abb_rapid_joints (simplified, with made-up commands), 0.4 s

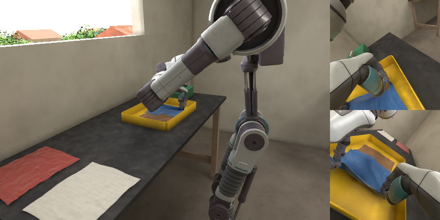R joints 30 63 -38 84 104 -66 -80, 548 -457 40, 0 1 -100, 20 98 1, 0, tips 20 48 152, 31 62 155, 7 57 153. L joints 56 -5 -89 84 60 -55 -16, 354 -420 41, -1 0 -100, 20 98 0, 0, tips 23 -45 151, 29 -65 153, 7 -58 153. Torso joints 570. Base. Camera 22 1040 565, 28 -90 -35, -96 -29 -3
T_ROB_R: MoveAbsJ [30.0,63.1,-38.1,84.5,104.1,-66.1,-79.6], v10, fine, tool0;
T_ROB_R: g_MoveTo 0.0;
T_ROB_R: Set_thumb [19.6,47.9,151.9];
T_ROB_R: Set_index [30.5,62.3,154.5];
T_ROB_R: Set_middle [6.8,57.5,152.5];
T_ROB_L: MoveAbsJ [56.4,-5.5,-88.5,84.3,59.7,-55.1,-15.7], v10, fine, tool0;
T_ROB_L: g_MoveTo 0.0;
T_ROB_L: Set_thumb [23.2,-45.3,151.1];
T_ROB_L: Set_index [28.9,-64.5,152.6];
T_ROB_L: Set_middle [6.5,-57.8,153.1];
Set_torso [570.1];
Set_base [0.0,0.0,0.0];

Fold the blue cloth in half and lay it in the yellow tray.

T_ROB_R: MoveAbsJ [29.8,63.0,-38.0,83.8,104.2,-66.3,-80.3], v20, fine, tool0;
T_ROB_R: Set_thumb [23.8,67.5,144.6];
T_ROB_R: Set_index [28.8,46.7,147.5];
T_ROB_R: Set_middle [6.5,53.5,150.4];
T_ROB_L: MoveAbsJ [56.0,-6.0,-88.7,83.8,59.0,-54.9,-15.1], v20, fine, tool0;
T_ROB_L: Set_thumb [23.4,-60.1,146.0];
T_ROB_L: Set_index [28.8,-54.6,148.3];
T_ROB_L: Set_middle [6.8,-52.6,150.1];
Set_base [0.0,-0.1,0.0];
